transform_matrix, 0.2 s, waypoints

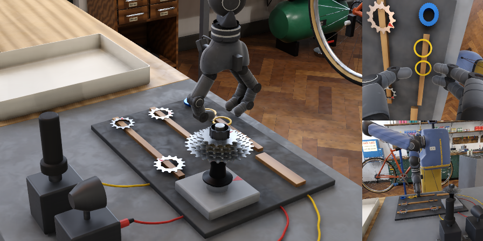R 680 -357 37, 0 1 -100, -100 8 0, 45, tips 0 -35 159, 15 32 160, -15 33 160. Camera 1470 461 630, -56 -68 -47, -78 63 1
matrix: -0.082 -0.997 -0.002 0.680 -0.997 0.082 0.006 -0.357 -0.006 0.002 -1.000 0.037; gripper: 0.045; thumb: 0.000 -0.035 0.159; index: 0.015 0.032 0.160; middle: -0.015 0.033 0.160

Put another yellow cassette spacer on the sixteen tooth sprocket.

matrix: -0.082 -0.997 -0.002 0.680 -0.997 0.082 0.006 -0.357 -0.006 0.002 -1.000 0.022; index: 0.015 0.033 0.160; middle: -0.015 0.032 0.160
